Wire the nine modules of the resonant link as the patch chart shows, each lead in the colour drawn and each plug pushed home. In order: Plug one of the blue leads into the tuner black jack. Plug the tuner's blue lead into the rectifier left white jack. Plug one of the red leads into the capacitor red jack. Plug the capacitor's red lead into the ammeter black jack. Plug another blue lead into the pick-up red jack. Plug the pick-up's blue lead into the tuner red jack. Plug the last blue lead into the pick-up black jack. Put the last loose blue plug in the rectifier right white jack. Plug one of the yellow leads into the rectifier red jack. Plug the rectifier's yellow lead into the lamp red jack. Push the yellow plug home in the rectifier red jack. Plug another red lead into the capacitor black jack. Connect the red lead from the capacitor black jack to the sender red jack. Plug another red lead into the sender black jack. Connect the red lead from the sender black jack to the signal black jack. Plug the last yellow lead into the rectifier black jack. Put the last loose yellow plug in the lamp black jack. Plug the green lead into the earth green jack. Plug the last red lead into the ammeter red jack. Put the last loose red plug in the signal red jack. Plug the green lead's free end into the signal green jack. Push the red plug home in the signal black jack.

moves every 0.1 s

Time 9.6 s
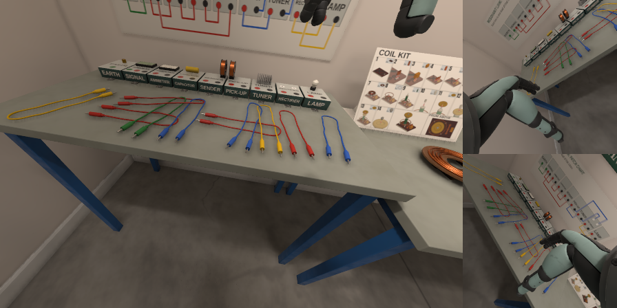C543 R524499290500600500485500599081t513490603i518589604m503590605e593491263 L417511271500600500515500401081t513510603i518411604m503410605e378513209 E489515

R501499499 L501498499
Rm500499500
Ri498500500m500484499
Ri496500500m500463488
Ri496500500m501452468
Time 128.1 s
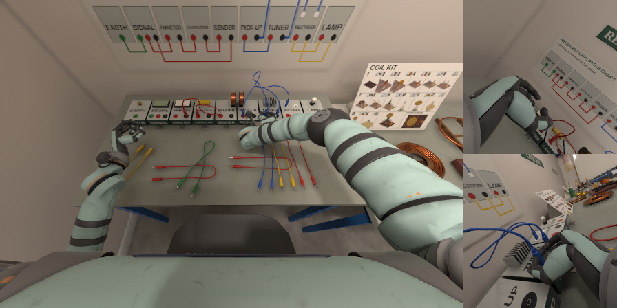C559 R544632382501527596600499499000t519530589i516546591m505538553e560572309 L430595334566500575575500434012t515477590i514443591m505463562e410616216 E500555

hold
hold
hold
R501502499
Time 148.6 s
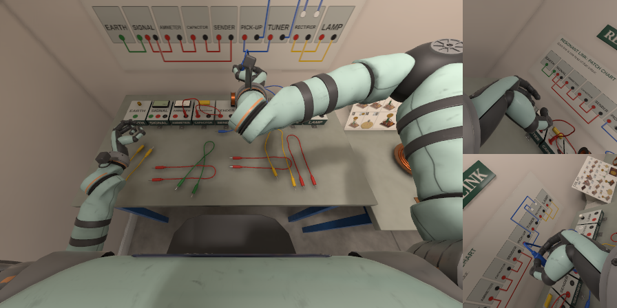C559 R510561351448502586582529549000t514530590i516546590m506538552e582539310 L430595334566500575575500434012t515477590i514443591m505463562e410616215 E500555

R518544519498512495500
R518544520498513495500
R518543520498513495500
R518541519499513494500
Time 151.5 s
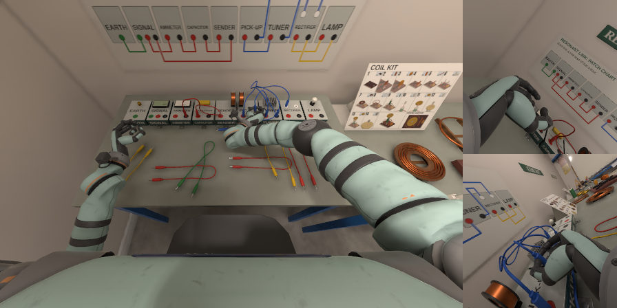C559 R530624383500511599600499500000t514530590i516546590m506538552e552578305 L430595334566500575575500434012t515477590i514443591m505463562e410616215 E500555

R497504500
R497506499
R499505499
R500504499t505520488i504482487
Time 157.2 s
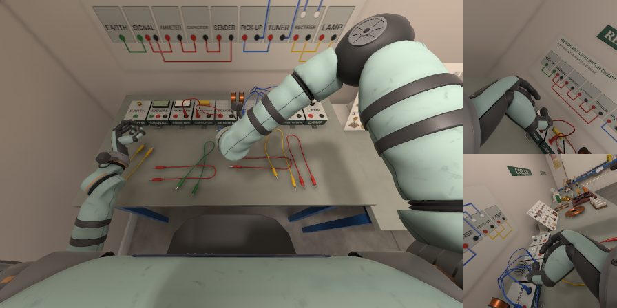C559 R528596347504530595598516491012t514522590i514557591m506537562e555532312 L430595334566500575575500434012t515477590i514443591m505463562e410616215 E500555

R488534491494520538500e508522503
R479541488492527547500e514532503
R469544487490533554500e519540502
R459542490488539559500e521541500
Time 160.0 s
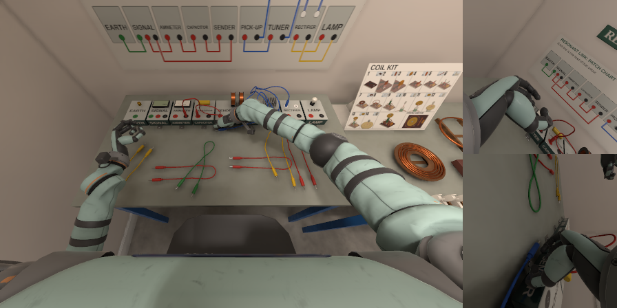C559 R494642371492587549401500483019t514518590i514562591m506537562e566586301 L430595334566500575575500434012t515477590i514443591m505463562e410616215 E500555

R501508499
R502505497
R504502493
R505501491
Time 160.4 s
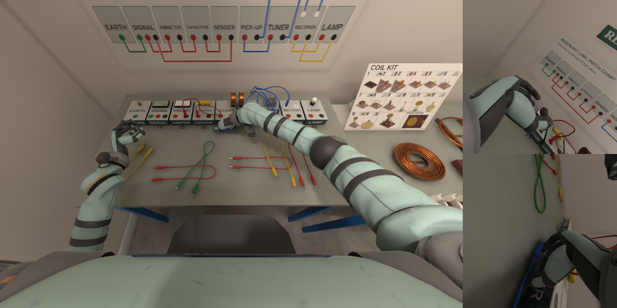C559 R495645369492587549401500483019t512518590i514562591m506537562e566588300 L430595334566500575575500434012t515477590i514443591m505463562e410616215 E500555

R506501489t501499501
R507500487
R508499485
R508499484
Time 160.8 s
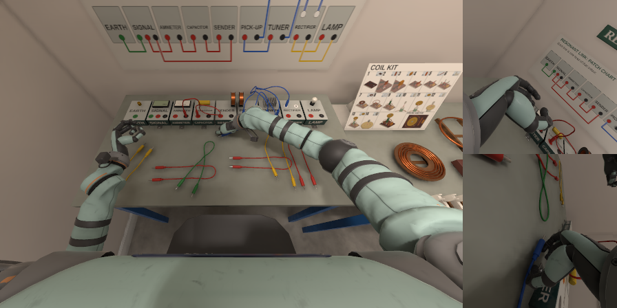C559 R497645364492587549401500483019t513517590i514562591m506537562e573589299 L430595334566500575575500434012t515477590i514443591m505463562e410616215 E500555

R508500484i500500501
R508500484
R508500483
R508500483t501499500
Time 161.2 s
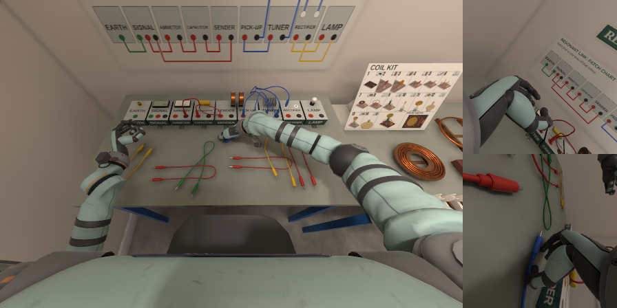C559 R500645357492586550401500483020t513517591i514562592m506537562e580590296 L430595334566500575575500434012t515477590i514443591m505463562e410616215 E500555

R509498484t501503500i500497500
R507491489t501505500i501495500
R503482493
R501474497
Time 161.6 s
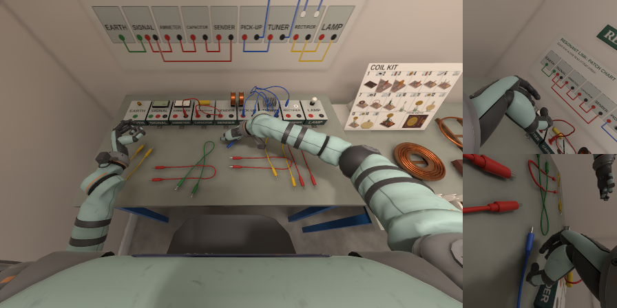C559 R502640353492587549401500483013t514521591i514557592m506537562e585590294 L430595334566500575575500434012t515477590i514443591m505463562e410616215 E500555

R500470500t500502499i501496499
R500474501t501510496i502489495m500500498
R500481500t500501500i499500500m500499500
R501489500i499503501m500500501
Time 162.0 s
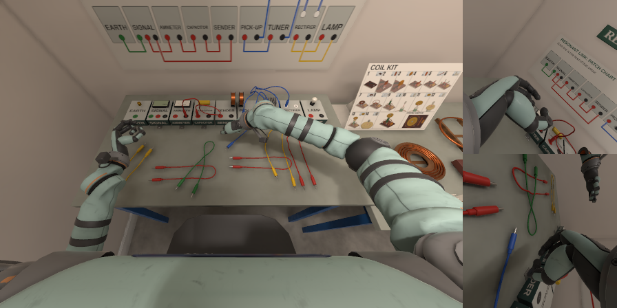C559 R502630353492587549401500483005t515526589i515552590m506537562e588585297 L430595334566500575575500434012t515477590i514443591m505463562e410616215 E500555

hold
Rt500497501
hold
R500498499t500499500
R500493497
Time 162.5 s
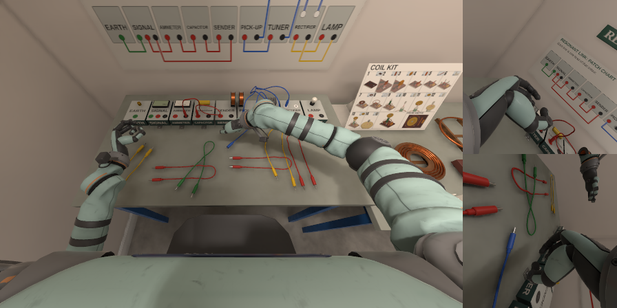C559 R502630354492587549401500483011t515523591i514556591m506537563e588584297 L430595334566500575575500434012t515477590i514443591m505463562e410616215 E500555

R501486494
R501476490
R501467486
R500461483
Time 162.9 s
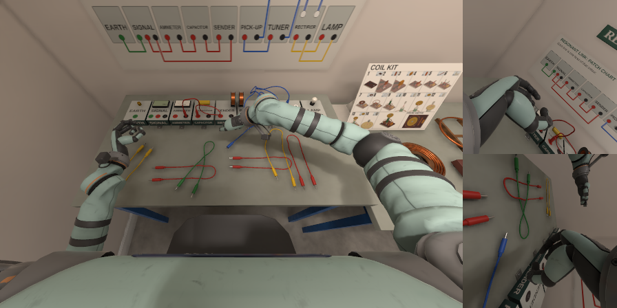C559 R502621350492587549401500483011t515523590i514556591m506537563e591580298 L430595334566500575575500434012t515477590i514443591m505463562e410616215 E500555

R500458483
R501460483
R501464485
R500473489
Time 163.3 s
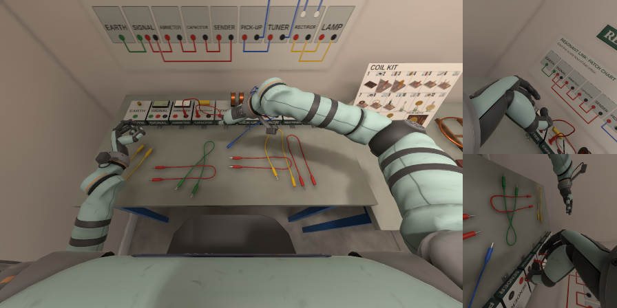C559 R502604343492586550401500483011t515523590i514556591m506537563e595571300 L430595334566500575575500434012t515477590i514443591m505463562e410616215 E500555

R500483493
R500491496
hold
hold
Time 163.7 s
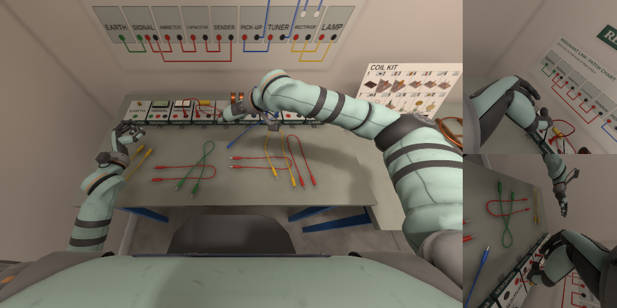C559 R502600341492587549401500483011t515523590i514556591m506537563e596568300 L430595334566500575575500434012t515477590i514443591m505463562e410616215 E500555

hold
B502504500
B508515501
B515528502
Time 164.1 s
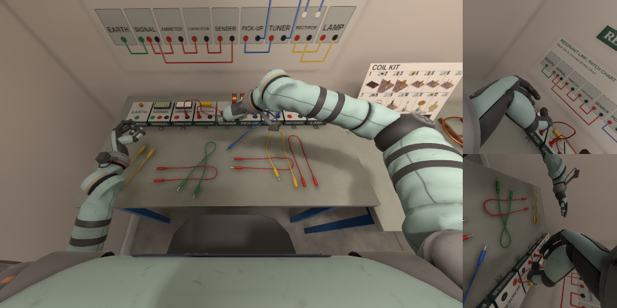C559 R501599342491586550401499483011t515523590i514556591m506537563e594568301 L429594334566500575575501434012t515477590i514443591m505463562e409616216 E500555

R493500502 B520539502
B522544502
B521542503
B517533502
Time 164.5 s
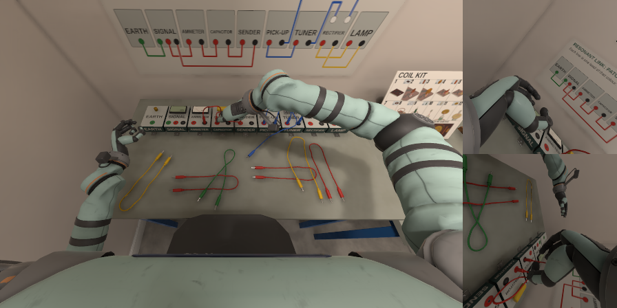C560 R503600341492587549401501483011t515523590i514556591m506537563e600568298 L431596333566500575575500434012t515477590i514443591m505463562e414616213 E500555

B510520501
hold
hold
hold
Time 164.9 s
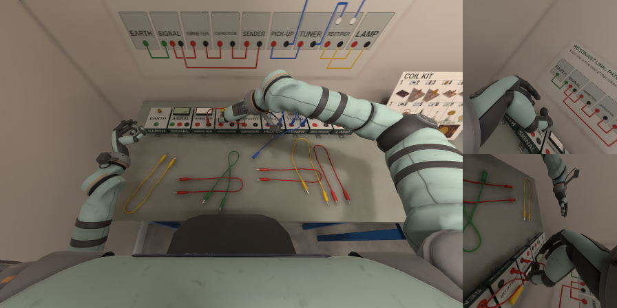C559 R502599341491586549401500483011t515523590i514556591m506537563e596568300 L430594333566500575575501434012t515477590i514443591m505463562e410616215 E500555

hold
hold
hold
hold
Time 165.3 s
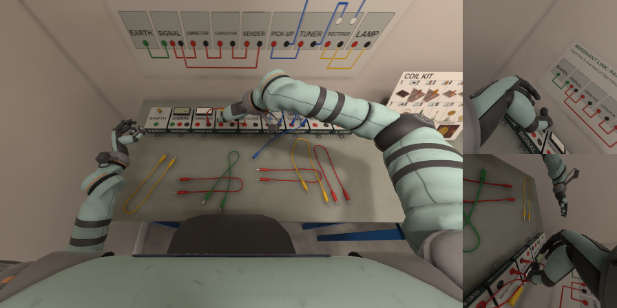C559 R502600341492587549401500483011t515523590i514556591m506537563e596568300 L430595334566500575575500434012t515477590i514443591m505463562e411616215 E500555

hold
hold
hold
R500500499500499499500
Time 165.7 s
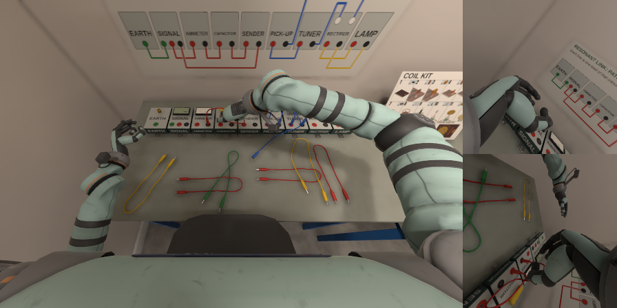C559 R502600341492587549401500483011t515523590i514556591m506537563e595568301 L430595334566500575575501434012t515477590i514443591m505463562e410616215 E500555

R501506499501496495500
R506517497501489487500e493499504
R511527494501480478500e487496508
R516534491501470471500e482492511
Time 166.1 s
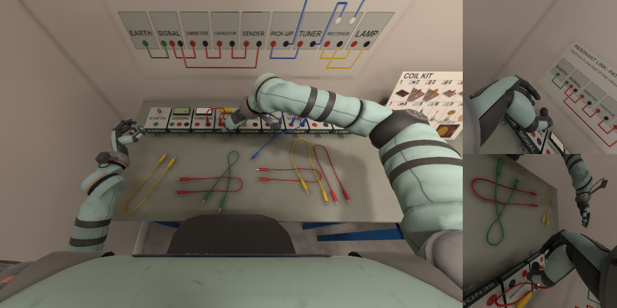C559 R506609340502587550411524461011t515523590i514556591m506537563e593567302 L430595334566500575575500434012t515477590i514443591m505463562e410616215 E500555

R522536489499459466500e477490513
R527534488495449466500e473488513
R529527488489442469500e471486513
R529518489483439474500e469485513
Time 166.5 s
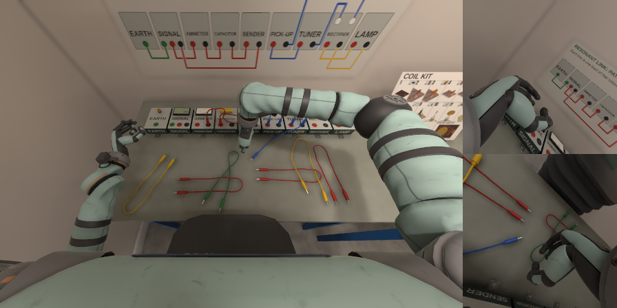C559 R518624334505590544484544412011t514522590i514556591m506537563e583563307 L430595334566500575575500434012t515477590i514443591m505463562e410616215 E500555

R528510492479440479500e470485511
R525502495476446485500e472485508
R520497497476455491500e475487506
R515495499479465495500e480489504
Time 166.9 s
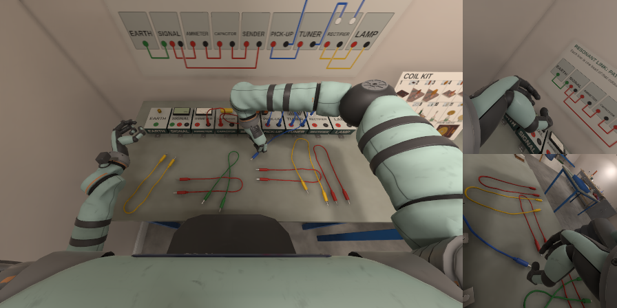C559 R527625332499599511559510420011t514522590i514556591m506537563e572557311 L430595334566500575575500434012t515477590i514443591m505463562e410616215 E500555

R511495500485476497500e486493503
R506496499492487498500e493496501
R503498499497495499500
hold
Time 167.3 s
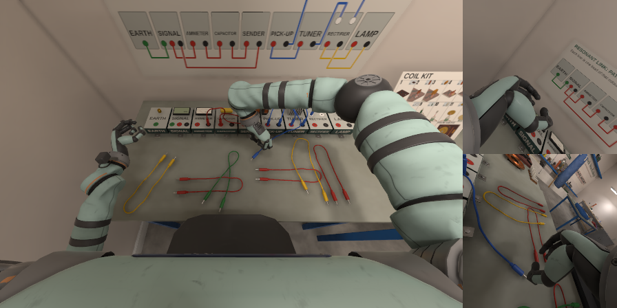C559 R529624331500600500572500431011t514522590i514556591m506537563e568554312 L430595334566500575575500434012t515477590i514443591m505463562e410616215 E500555

hold
R501505499
R501513499
R501521499
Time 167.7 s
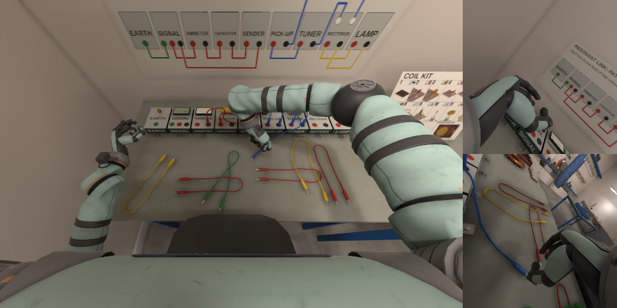C559 R529629331500600500572500431011t514522590i514556591m506537563e568557312 L430595334566500575575500434012t515477590i514443591m505463562e410616215 E500555

R501526499
R501528499
R501526499
R501521499501499500500
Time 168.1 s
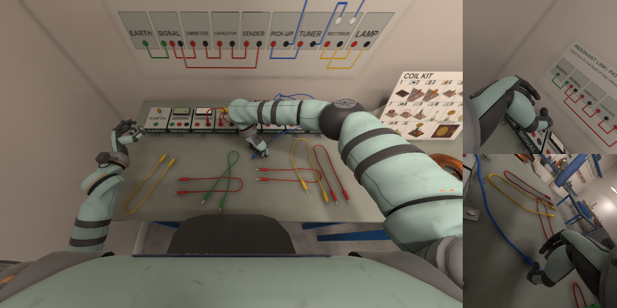C559 R530641331500600500572499431011t514522590i514556591m506537563e565567310 L430595334566500575575500434012t515477590i514443591m505463562e410616215 E500555

R501516499
R500511499
R501506499
R501502499
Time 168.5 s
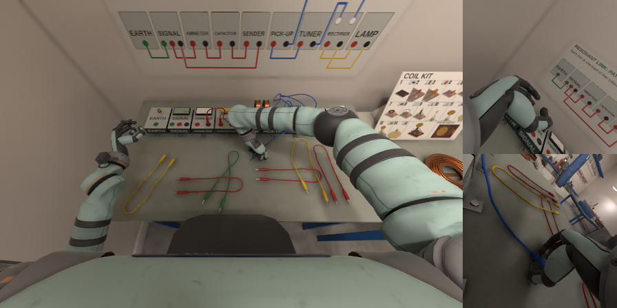C559 R530646332501600500572500431011t514522590i514556591m506537563e564571309 L430595334566500575575500434012t515477590i514443591m505463562e410616215 E500555

hold
hold
Rt500503500i500498501
Rt500505500i500496501
hold
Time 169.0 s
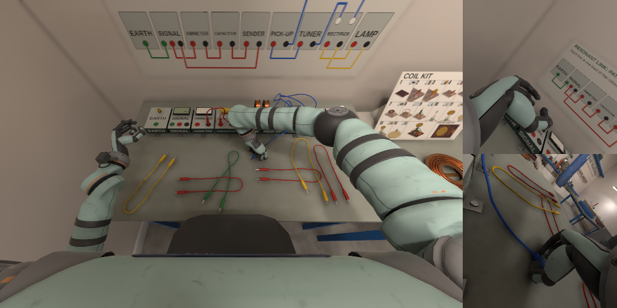C559 R530646332501600500572500431007t514525590i515554591m506537563e564571309 L430595334566500575575500434012t515477590i514443591m505463562e410616215 E500555

Ri500496501
Ri500496501
Ri500496501
Rt500502500i500496500
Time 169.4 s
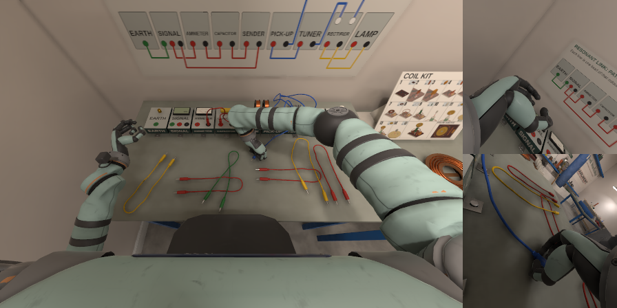C559 R530646332501600500572500431003t514527590i515549591m506537563e564571309 L430595334566500575575500434012t515477590i514443591m505463562e410616215 E500555

Rt500498500i500500501
Rt501507496i501493496m500500498
Rt502515491i503487491m500500497
Rt503520487i504482487
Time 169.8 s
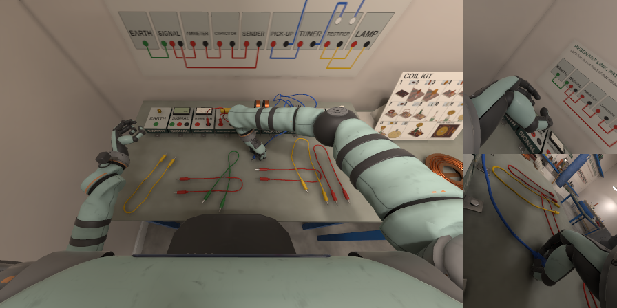C559 R530646332501600500572500431000t515530588i516547590m506537561e564571308 L430595334566500575575500434012t515477590i514443591m505463562e410616215 E500555

Rt503518489i504484489m500500497
Rt503518490i504482489m500500497
hold
Rm500500497
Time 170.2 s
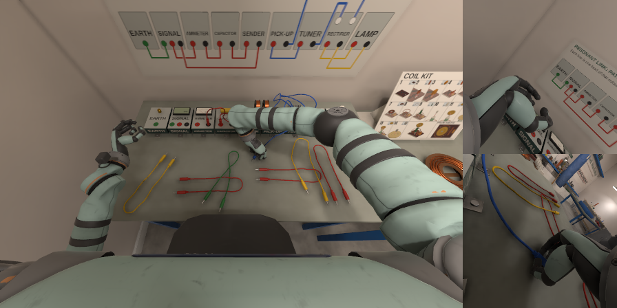C559 R530646332500600500572500431000t515530588i516547590m506537558e564571308 L430595334566500575575500434012t515477590i514443591m505463562e410616215 E500555

Ri504482487
R501494499
R501488499m500500498
R501479499
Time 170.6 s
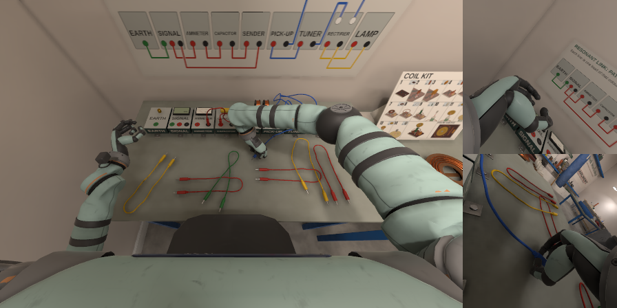C559 R530642331500600500572500431000t515530589i516547591m506537555e565570309 L430595334566500575575500434012t515477590i514443591m505463562e410616215 E500555

R502471498501499500500
R504466495504498499500m500501498
R507463492507496498500
R511462490511493497500
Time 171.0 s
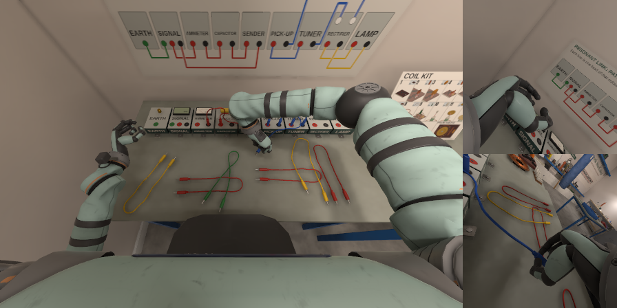C559 R531630330502600507575504434000t515530589i516547591m506538553e571558311 L430595333566500575575500434012t515477590i514443591m505463562e410616215 E500555

R514462488514492496500
R515462486515492496500
R516463487514491496500
R520467490514491495500
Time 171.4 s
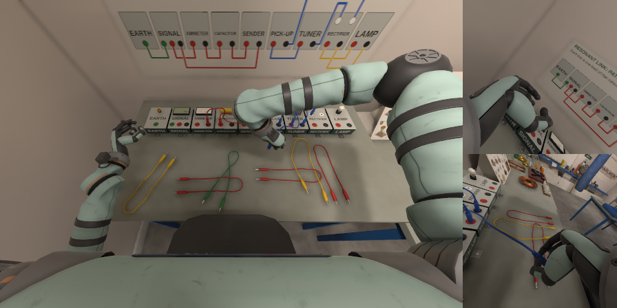C559 R538611325504594533585514448000t515530589i516547591m506538553e579543311 L430595334566500575575500434012t515477590i514443591m505463562e410616215 E500555

R525471494515491495500
R532476499515491496500
R538481503515491496500
R541484505516491495500
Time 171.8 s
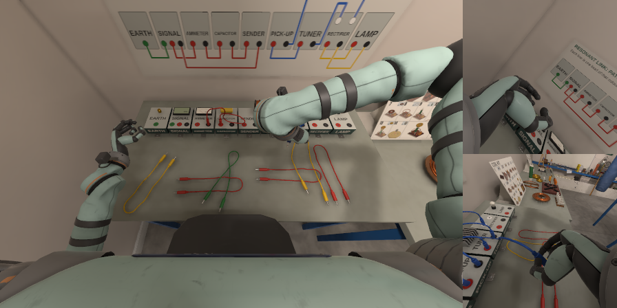C559 R553602326504584554592519465000t515530589i516547591m506538553e592534305 L430595334566500575575500434012t515477590i514443591m505463562e410616215 E500555

R541485507516492495500
R539489512514492496500
R536494520513493496500
R534499529512494497500
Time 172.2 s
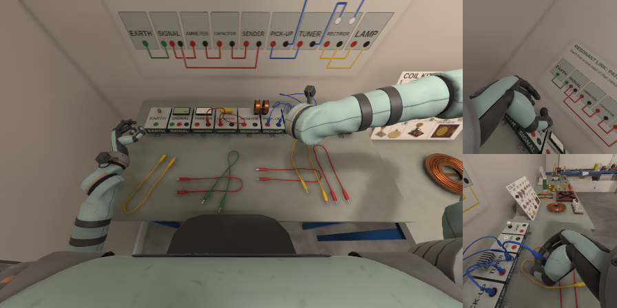C559 R569598334501571571596519480000t515530589i516547591m506538553e608535295 L430595334566500575575500434012t515477590i514443591m505463562e410616216 E500555

R533503536512494497500
R533505539512494496500
R533505540511493497500
R532505540511493497500
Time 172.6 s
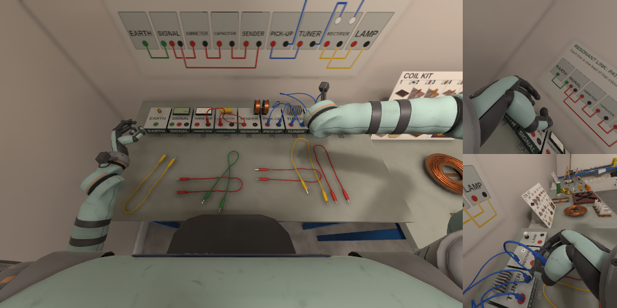C559 R583600352497559581598517492000t515530589i516547591m506538553e618543286 L430595334566500575575500434012t515477590i514443591m505463562e410616215 E500555

R532505539512493497500
R531507537512493497500
R531509534513493497500
R530512530514492497500
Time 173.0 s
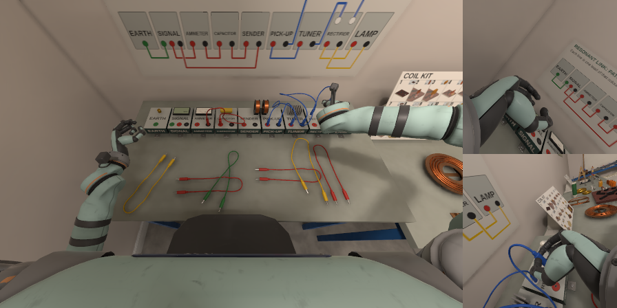C559 R595603366492546589599513503000t515530589i516547591m506538553e621547283 L430595334566500575575500434012t515477590i514443591m505463562e410616215 E500555

R529516526515491497500
R526518522515491497500
R523519519514492497500t503517491i504482486
R517521516511493497500
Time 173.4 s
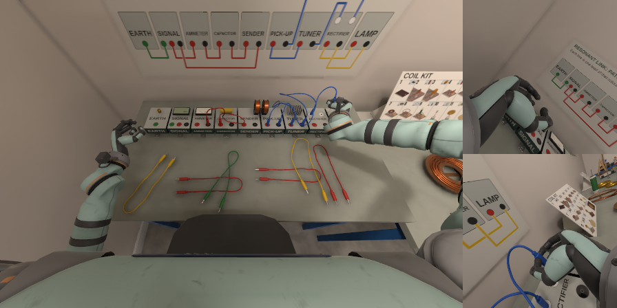C559 R608611378481525595598505519000t515530589i516547591m506538553e620555282 L430595334566500575575500434012t515477590i514443591m505463562e410616215 E500555

R509524513508495498500
R504524511505497499500
R500522509504498499500
R499517506
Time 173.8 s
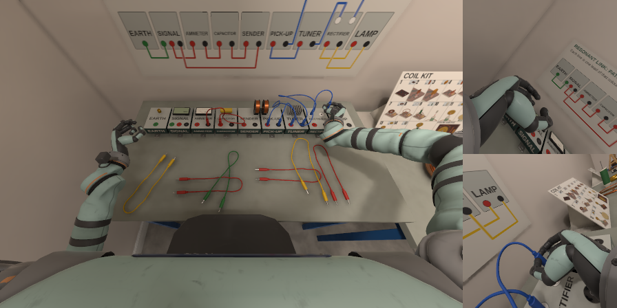C559 R609621383477518596597501524000t515530589i516547591m506538553e615565286 L430595334566500575575500434012t515477590i514443591m505463562e410616215 E500555

R499511503501499500500
R499504501
hold
hold
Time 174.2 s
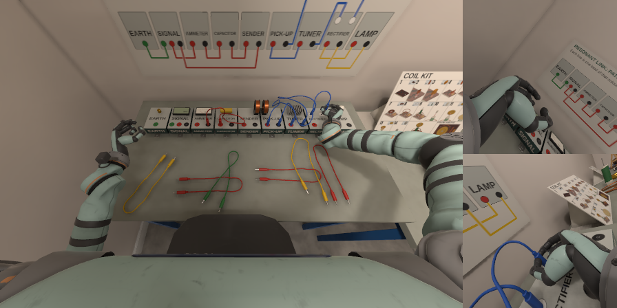C559 R609624384476518595597501524000t515530589i516547591m506538553e613568287 L430595334566500575575500434012t515477590i514443591m505463562e410616215 E500555

hold
hold
R499498500
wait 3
R498500499
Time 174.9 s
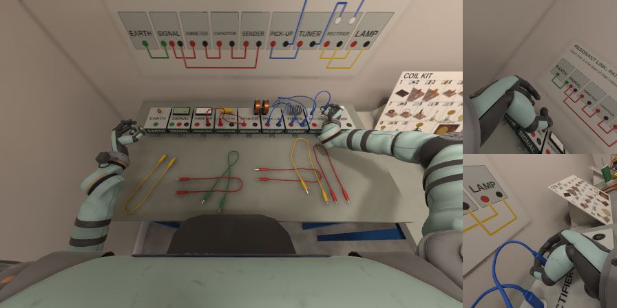C559 R609624384476518595597501524000t515530589i516547591m506538553e613568287 L430595334566500575575500434012t515477590i514443591m505463562e410616215 E500555

R497503499
R497505499
R498505499
R498504499
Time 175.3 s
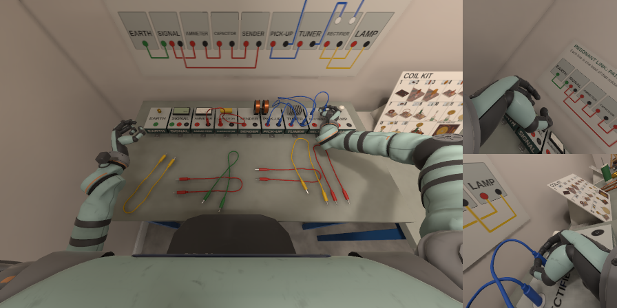C559 R608626384476518595597501524000t515530589i516547591m506538553e612570287 L430595334566500575575500434012t515477590i514443591m505463562e410616215 E500555

R499503499
R500501499i505482485
hold
hold
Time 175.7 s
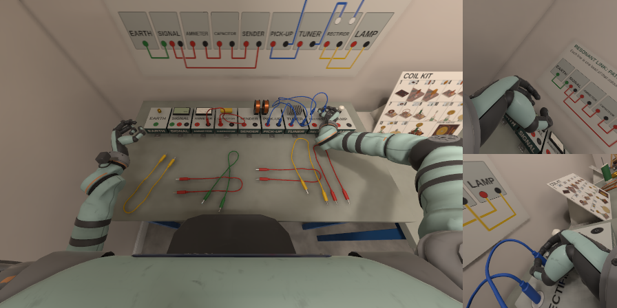C559 R608627384476518595597501524000t515530589i516547591m506538553e611571288 L430595334566500575575500434012t515477590i514443591m505463562e410616215 E500555

hold
R500501498496501499500
R501502497491501498500
R502503497487500497500
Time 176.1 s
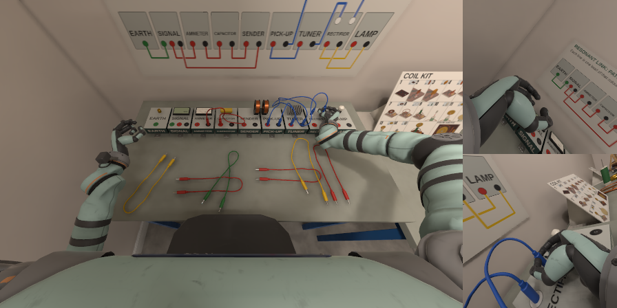C559 R608627384477524594597500524000t515530589i516547590m506538553e612569288 L430595334566500575575500434012t515477590i514443591m505463562e410616216 E500555

R502505496485500496500
R502507496488500497500
R501508498493500499500
R500510497
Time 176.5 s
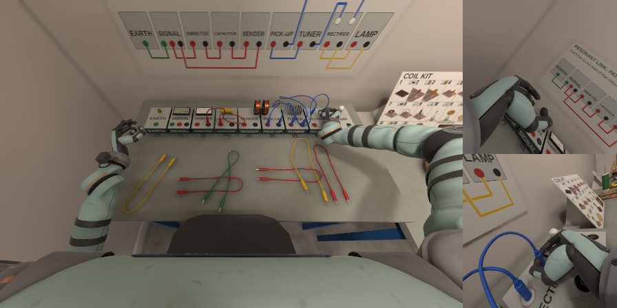C559 R609630384478540589597500524000t516530588i516547590m506538553e613565289 L430595334566500575575500434012t515477590i514443591m505463562e410616216 E500555

R500512497
R500512498
R500510498t501518490i504482488
R500510498
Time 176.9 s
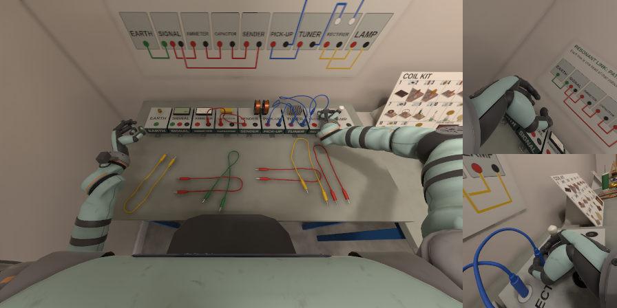C559 R610632384478540589597500524000t517530588i516547590m506538553e612566290 L430595334566500575575500434012t515477590i514443591m505463562e410616216 E500555

hold
hold
hold
R500502499
R499499499t500514493i503486491
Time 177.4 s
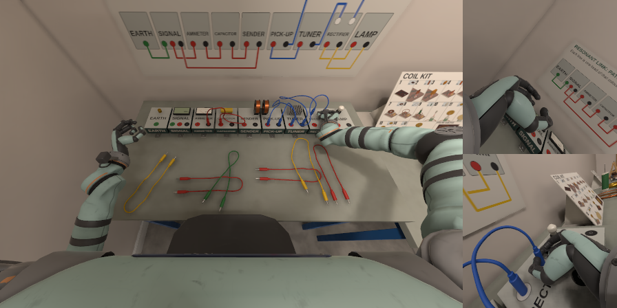C559 R609632384478541589597500523000t517530588i516547591m506538553e612566290 L430595334566500575575500434012t515477590i514443591m505463562e410616216 E500555

R499499500t500505498i501494497
R500499499t500499500i501500500
R500499499i500501500
Rt500498500i500501500
